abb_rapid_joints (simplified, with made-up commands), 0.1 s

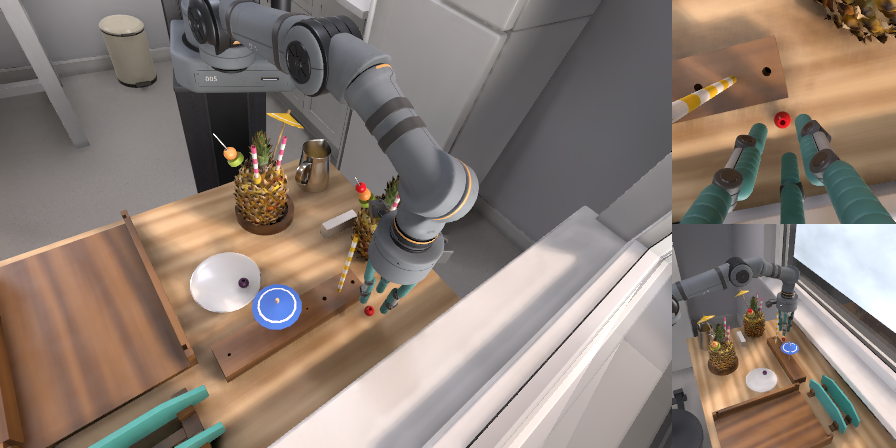R joints -5 -19 70 41 -23 82 -49, 681 223 69, -1 0 -100, -76 65 1, 32. Torso joints 775. Base. Camera 926 -19 638, -57 29 -77, 27 95 15
MoveAbsJ [-5.1,-18.8,70.3,41.1,-23.0,82.0,-49.4], v10, fine, tool0;
g_MoveTo 32.3;
Set_torso [775.5];
Set_base [0.0,0.0,0.0];

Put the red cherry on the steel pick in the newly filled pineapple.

MoveAbsJ [-5.4,-18.6,70.9,40.7,-23.3,81.5,-49.5], v40, fine, tool0;
Set_base [0.1,-0.1,0.0];
